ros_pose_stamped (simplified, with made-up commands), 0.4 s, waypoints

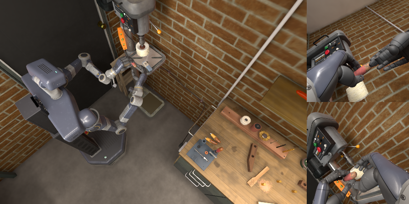R 541 -99 273, 26 97 -1, 91 -24 34, 37, tips 15 21 124, 21 72 125, 4 72 125, -13 72 122, -28 75 109. L 553 -41 272, 95 -25 -21, -20 6 -98, 17, tips 15 -29 125, 20 -62 126, 4 -62 126, -13 -60 122, -28 -55 110. Base. Camera 126 -747 1295, 29 33 -90, 73 -68 -1
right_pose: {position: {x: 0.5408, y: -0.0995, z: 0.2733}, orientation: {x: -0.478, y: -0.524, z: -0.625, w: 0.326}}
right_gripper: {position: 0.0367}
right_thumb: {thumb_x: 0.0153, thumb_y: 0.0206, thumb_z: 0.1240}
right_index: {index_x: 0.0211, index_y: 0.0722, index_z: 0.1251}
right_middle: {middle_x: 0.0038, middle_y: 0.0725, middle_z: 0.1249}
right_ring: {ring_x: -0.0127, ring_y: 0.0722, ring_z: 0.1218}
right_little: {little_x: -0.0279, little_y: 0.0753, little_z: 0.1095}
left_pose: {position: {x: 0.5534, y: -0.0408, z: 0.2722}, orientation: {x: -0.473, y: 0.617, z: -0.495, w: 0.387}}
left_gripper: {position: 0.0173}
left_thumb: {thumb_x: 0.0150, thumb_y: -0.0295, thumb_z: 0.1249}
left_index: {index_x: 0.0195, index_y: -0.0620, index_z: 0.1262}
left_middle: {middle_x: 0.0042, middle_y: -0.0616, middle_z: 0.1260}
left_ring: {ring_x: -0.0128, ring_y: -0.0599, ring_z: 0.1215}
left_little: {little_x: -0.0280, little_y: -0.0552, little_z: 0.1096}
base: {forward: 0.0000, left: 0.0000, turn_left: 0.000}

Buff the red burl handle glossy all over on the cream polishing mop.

right_pose: {position: {x: 0.5476, y: -0.0763, z: 0.2735}, orientation: {x: -0.476, y: -0.529, z: -0.620, w: 0.329}}
right_gripper: {position: 0.0256}
right_thumb: {thumb_x: 0.0153, thumb_y: 0.0250, thumb_z: 0.1240}
right_index: {index_x: 0.0210, index_y: 0.0656, index_z: 0.1251}
right_middle: {middle_x: 0.0038, middle_y: 0.0661, middle_z: 0.1249}
right_ring: {ring_x: -0.0127, ring_y: 0.0636, ring_z: 0.1218}
right_little: {little_x: -0.0280, little_y: 0.0676, little_z: 0.1095}
left_pose: {position: {x: 0.5533, y: -0.0406, z: 0.2722}, orientation: {x: -0.473, y: 0.617, z: -0.495, w: 0.387}}
left_gripper: {position: 0.0024}
left_thumb: {thumb_x: 0.0168, thumb_y: -0.0665, thumb_z: 0.1089}
left_index: {index_x: 0.0196, index_y: -0.0400, index_z: 0.1180}
left_middle: {middle_x: 0.0047, middle_y: -0.0495, middle_z: 0.1208}
left_ring: {ring_x: -0.0122, ring_y: -0.0567, ring_z: 0.1205}
